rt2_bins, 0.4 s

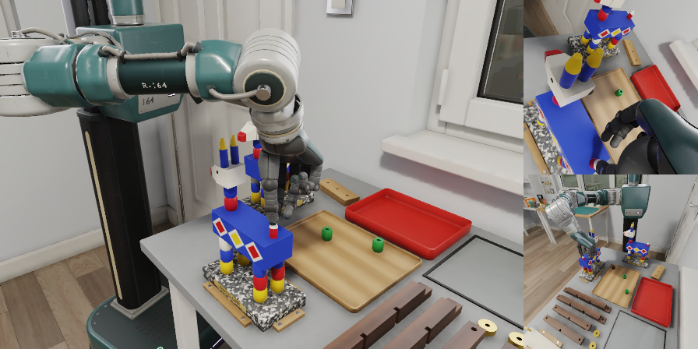R 599 -201 167, 7 -22 -97, -19 95 -22, 23, tips 14 27 124, 23 65 126, 6 65 126, -10 41 66, -22 39 59. Camera 876 -627 457, -53 74 -41, 82 58 -1

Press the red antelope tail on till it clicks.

0 129 126 140 132 130 128 205 128 129 128 128 128 128 128 128 128 128 128 128 128 128 128
